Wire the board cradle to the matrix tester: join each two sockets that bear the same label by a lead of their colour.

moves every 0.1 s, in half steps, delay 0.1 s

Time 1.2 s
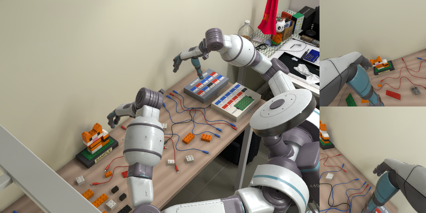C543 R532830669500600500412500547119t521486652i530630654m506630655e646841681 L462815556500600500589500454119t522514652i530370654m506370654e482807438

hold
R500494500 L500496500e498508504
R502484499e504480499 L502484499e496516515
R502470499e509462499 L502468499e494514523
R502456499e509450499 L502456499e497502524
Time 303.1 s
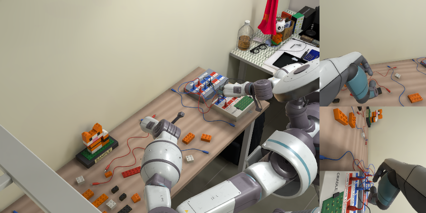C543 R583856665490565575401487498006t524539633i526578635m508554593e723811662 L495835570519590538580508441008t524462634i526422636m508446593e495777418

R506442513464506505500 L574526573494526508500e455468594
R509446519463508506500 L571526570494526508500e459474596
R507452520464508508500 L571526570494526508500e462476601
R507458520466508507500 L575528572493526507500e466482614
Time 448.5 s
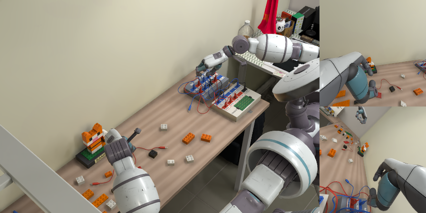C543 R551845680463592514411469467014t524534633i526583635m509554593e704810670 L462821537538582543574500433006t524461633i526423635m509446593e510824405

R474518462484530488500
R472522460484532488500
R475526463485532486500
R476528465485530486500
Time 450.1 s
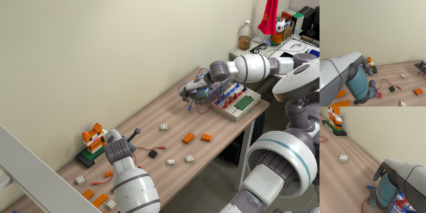C543 R538876660497600492409501540014t524534633i526583635m509554593e678825671 L461820538538582543574500433006t524461633i526423635m509446593e510824405

hold
R501502501
hold
hold
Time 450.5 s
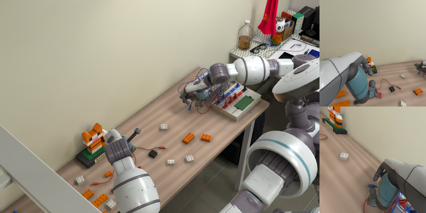C543 R538878660497600492408500540014t524534633i526583635m509554593e678825671 L461820537538582543574500433006t524461633i526423635m509446593e511824405

R497504503
R495508507
R492516510
R491522514
R491524511
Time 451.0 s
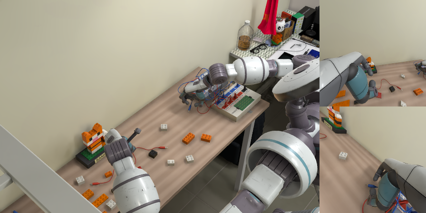C543 R537880661497600492408500540014t524534633i526583635m509554593e677827671 L462820537538582543574500433006t524461633i526423635m509446593e511824405

R495520507
R499518501
R499516499
R499514499e497500500
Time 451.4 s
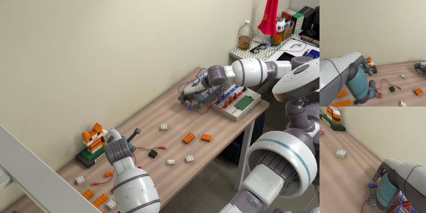C543 R536884662497600492408500540014t524534633i526583635m509554593e677829670 L462820538538582543574500433006t524461633i526423635m509446593e510824405

R499508499
hold
R500500500
hold
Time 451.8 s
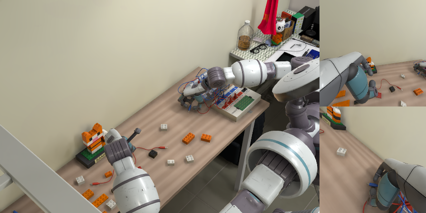C543 R536886662497600492408500540014t524534633i526583635m509554593e676828670 L461820538538582543574500433006t524461633i526423635m509446593e511824405

hold
hold
Rt500504500i500496500
Rt500505500i500495500
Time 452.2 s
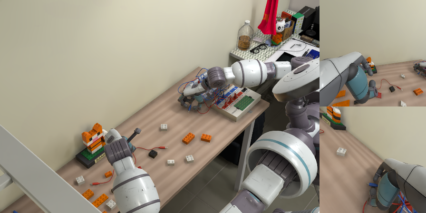C543 R536886662497600492408500540013t524535633i526582635m509554593e676828670 L461820538538582543574500433006t524461633i526423635m509446593e511824405

Ri500495500
Ri500495500
Ri501495500
Rt500501500i501495500
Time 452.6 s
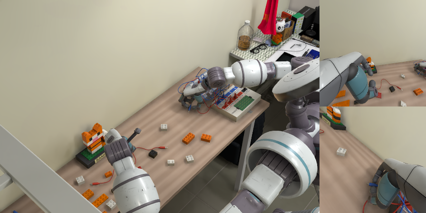C543 R536886662497600492408500540006t524539633i526575636m509554593e676828670 L461820537538582543574500433006t524461633i526423635m509446593e511824405

Rt500503500i501495500
Rt500504500i500495500
Rt500504500i500495500
Rt500504500i500495500
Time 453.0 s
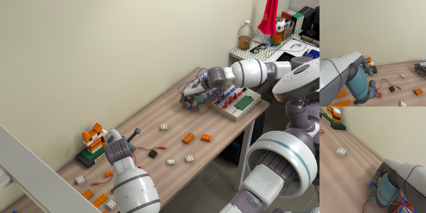C543 R536886662497600492408500540000t524543634i527569636m509554593e676828670 L461820537538582543574500433006t524461633i526423635m509446593e511824405

Rt500500499i500499499
Rt501501498i501498498m500500499
Rt501504498i501496497m500500496
Rt501505498i501495497
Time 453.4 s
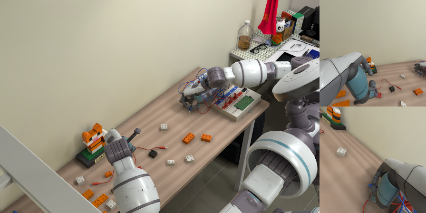C543 R536886662497600492408500540000t524543633i528569636m509554592e676828670 L461820538538582543574500433006t524461633i526423635m509446593e511824405

Rm500500496
Rt500506498i501494497m500500496
Rm500500496
Rm500500496
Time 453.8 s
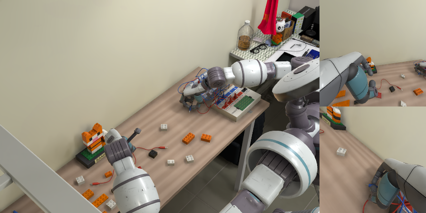C543 R536886662497600492408500540000t524543633i527569636m509555586e676828670 L461820537538582543574500433006t524461633i526423635m509446593e511824405

hold
Rm500500496
hold
Rm500500496
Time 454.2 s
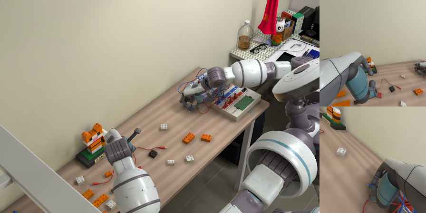C543 R536886662497600492408500540000t524543633i527569636m509555582e676828670 L461820537538582543574500433006t524461633i526423635m509446593e511824405

hold
Rm500501498
hold
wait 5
R500496500t501508496i501491495
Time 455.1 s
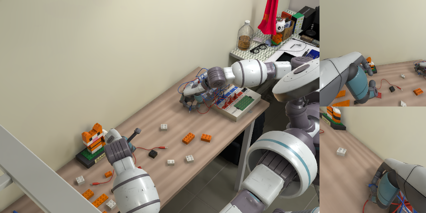C543 R536886662497600492408500540000t524543633i527569636m509556579e676828670 L461820537538582543574500433006t524461633i526423635m509446593e511824405

R500490500t502509496i502491495
R500484500t501510496i502490495
R500478500
R500472500
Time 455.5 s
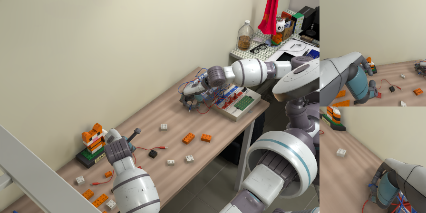C543 R536883662497600492409500540000t524543634i528569636m509556579e676827670 L461820538538582543574500433006t524461633i526423635m509446593e511824405

R500468500
R500470500
R500474500
R500484500
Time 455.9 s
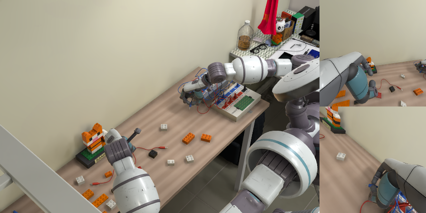C543 R536877662497600492408500540000t524543634i527569636m509556579e676825671 L462820537538582543574500433006t524461633i526423635m509446593e511824405

hold
hold
hold
R503492500506498500500
R506482500510496499500
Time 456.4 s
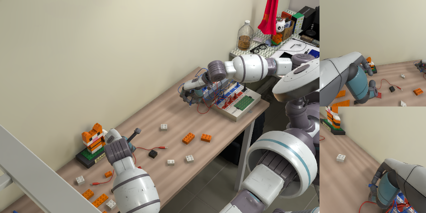C543 R536876662497600492408500540000t524543634i527569636m509556579e676825671 L461821538538582543574500433006t524461633i526423635m509446593e511824405

R511464501517494498500
R515450502523490498500e508468509
R524438506530488500500
R532434506534486499500
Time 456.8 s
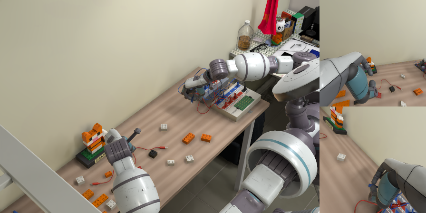C543 R539867663497600506406495535000t524543634i527569636m509556579e679819673 L461821538538582543574500433006t524461633i526423635m509446593e510824405

R539438508536486498500
R545442511534486496500
R552450513534486496500
R557456516534486496500
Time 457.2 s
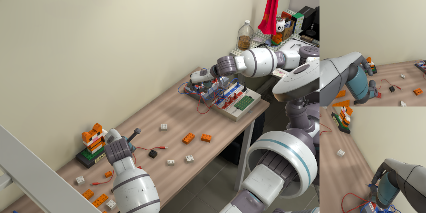C543 R547854666497595531403489523000t524543634i527569636m509556579e687813673 L461820537538582543574500433006t524461633i526423635m509446593e511824405

R563464519536486498500
R565472522534486499500e576468488
R568482522533486498500
R571490522534486496500
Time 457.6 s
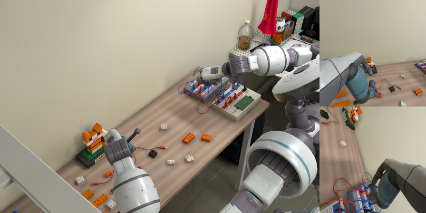C543 R560846671493584553401486509000t524543634i527569636m509556579e702806671 L461820538538582543574500433006t524461633i526423635m509446593e511824405

R571500522536486498500
R572508524536486498500
R570522524534486499500
R565532522533486498500
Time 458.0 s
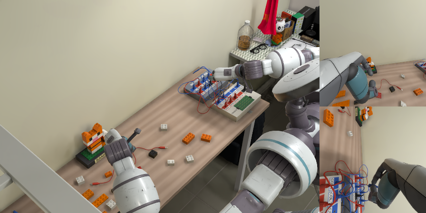C543 R575846677488568572401488496000t524543634i527569636m509556579e721802664 L461820537538582543574500433006t524461633i526423635m509446593e511824405

R556544517530486497500
R545552514526488499500
R529562509518492500500
R517564507511496501500
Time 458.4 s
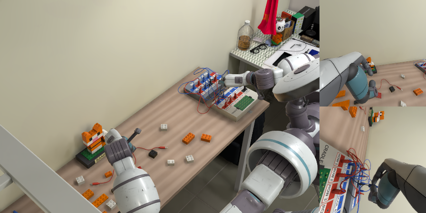C543 R586855681482552583402491484000t524543634i527569636m509556579e732801659 L462820537538582543574500433006t524461633i526423635m509446593e511824405

R505560503
R501550501501500499500
R500538500
R500526500
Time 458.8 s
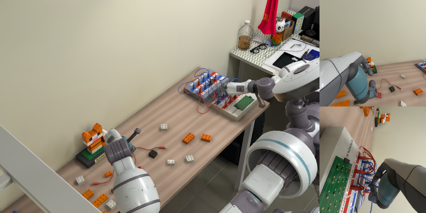C543 R587866682481549585402492482000t524543634i527569636m509556579e730804659 L461821538538582543574500433006t524461633i526423635m509446593e511824405

R500516500
R501510499
hold
hold
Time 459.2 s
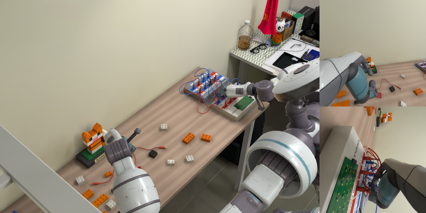C543 R587869682481549585402492483000t524544634i527569636m509556579e730805659 L461821537538582543574500433006t524461633i526423635m509446593e511824405

hold
hold
R503506500
R504508502503500500500
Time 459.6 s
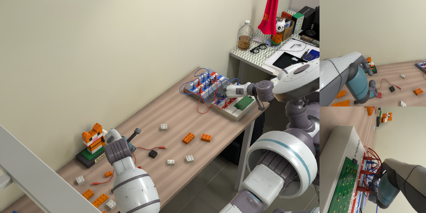C543 R587869682481549585402492483000t524544634i527569636m509556579e730805659 L461821537538582543574500433006t524461633i526423635m509446593e511824405

R507512502
R506512500503498500500
R504512499
R503512497e494496503
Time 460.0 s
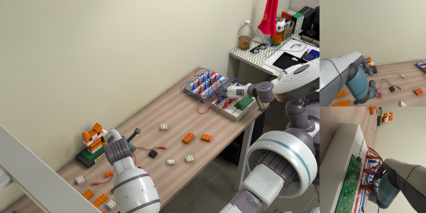C543 R588871683481548586402491483000t524544634i527569636m509556579e730806659 L462820538538582543574500433006t524461633i526423635m509446593e511824405

R501512499
R500510500
R501512499
R501510499501500499500
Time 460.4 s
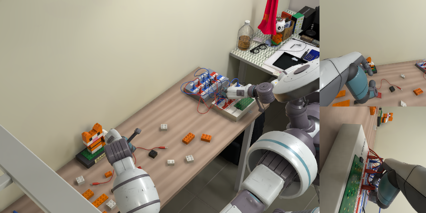C543 R589872683480548586402491483000t524544634i527569637m509556579e730805659 L462820537538582543574500433006t524461633i526423635m509446593e510824405

hold
hold
hold
hold
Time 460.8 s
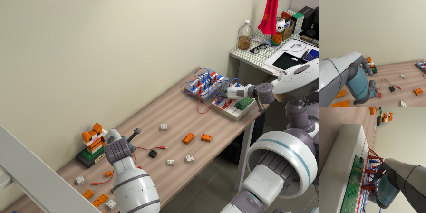C543 R589872683481548586402490483000t524544634i527569637m509556579e730805659 L462820537538582543574500433006t524461633i526423635m509446593e510824405

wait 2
R500510500
R500512500
R501512499
R501514499
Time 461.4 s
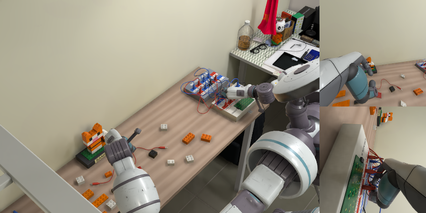C543 R589872683480548586402490483000t524544634i527569637m509556579e730805659 L462820537538582543574500433006t524461633i526423635m509446593e510824405

hold
hold
hold
hold
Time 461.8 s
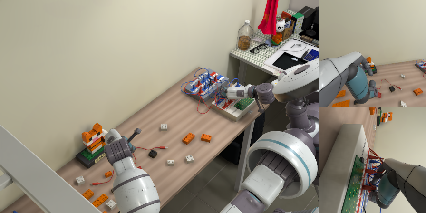C543 R588872683480548586402490483000t523544633i527569637m509556579e730805659 L462820537538582543574500433006t524461633i526423635m509446593e510824405

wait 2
R501512499
R501508499
R501502499
R499498501499498496500
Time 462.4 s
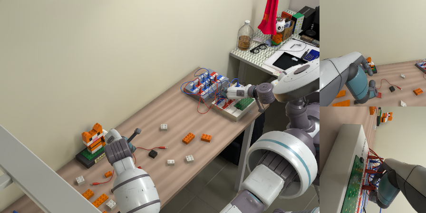C543 R589872683481548585402490483000t524544633i527569637m509556579e730805659 L462821537538582543574500433006t524461633i526423635m509446593e511824405

R497498505
R497502505497500497500
R498506504497500497500
R500510503
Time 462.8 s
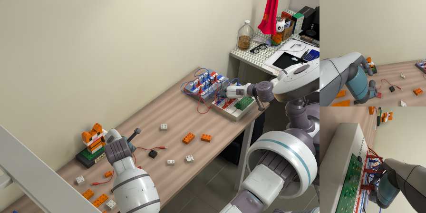C543 R588872683481551584402491483000t523544633i527569637m509556579e730805659 L462820537538582543574500433006t524461633i526423635m509446593e510824405

R500512503
hold
hold
hold
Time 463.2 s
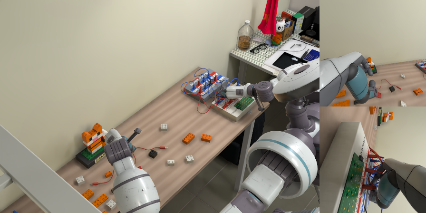C543 R588873684481551584402492483000t523544633i527569637m509556579e730805659 L462820537538582543574500433006t524461633i526423635m509446593e510824405

R500506500
R500508500
R500510500
hold
hold
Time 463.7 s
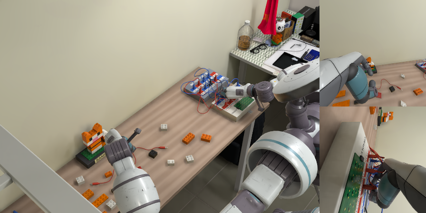C543 R588873684481551584402492483000t523544633i527569637m509556579e729805659 L462820537538582543574500433006t524461633i526423635m509446593e510824405

R500504500
R499500501
R496496504499498501500
R493496504494498503500
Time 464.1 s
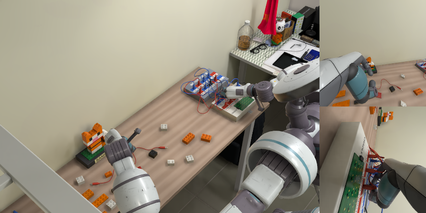C543 R588873684481551584402491483000t523544633i527569637m509556579e730805659 L462820537538582543574500433006t524461633i526423635m509446593e510824405

R493500504494500503500
R493506504
R494510503
R496510501
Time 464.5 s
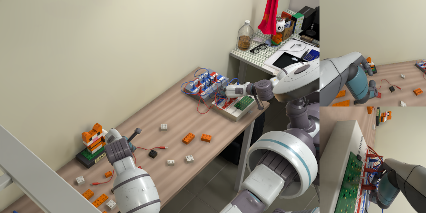C543 R587873685481553582402490483000t522543634i527568636m509556579e729805659 L462820537538582543574500433006t524461633i526423635m509446593e510824405

R497510500
R497508500
R497506500499500501500
hold
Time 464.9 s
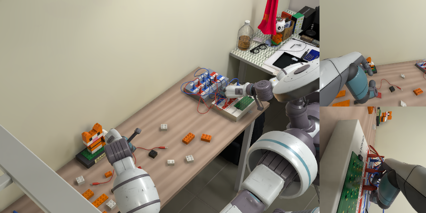C543 R587874685480553582402490483000t521543634i527568636m509556579e729805659 L462820537538582543574500433006t524461633i526423635m509446593e510824405

hold
hold
R497506500
R497508500
R497510500
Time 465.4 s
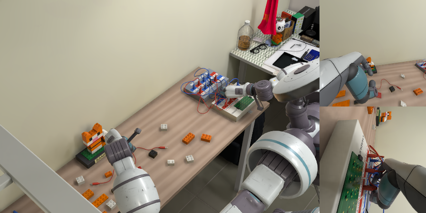C543 R587874685480553582402489483000t521543634i527568636m509556579e729805659 L462820537538582543574500433006t524461633i526423635m509446593e510824405

hold
R500508500
hold
hold
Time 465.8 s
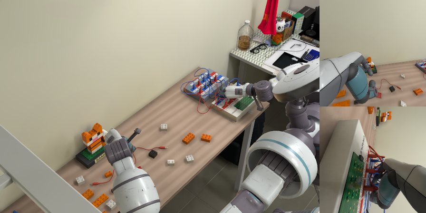C543 R587874684480554582402489483000t521543634i528567635m509556579e729805659 L462820537538582543574500433006t524461633i526423635m509446593e510824405

hold
hold
hold
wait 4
R499506501
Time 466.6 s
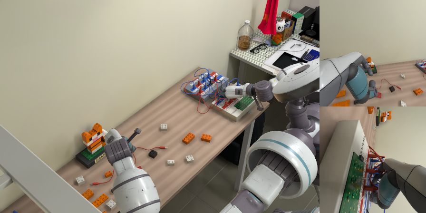C543 R587874684480554582402489483000t521543634i528567635m509556579e729806659 L462820537538582543574500433006t524461633i526423635m509446593e510824405

hold
Rt505511495i502490495
Rt506516492i503486492
hold
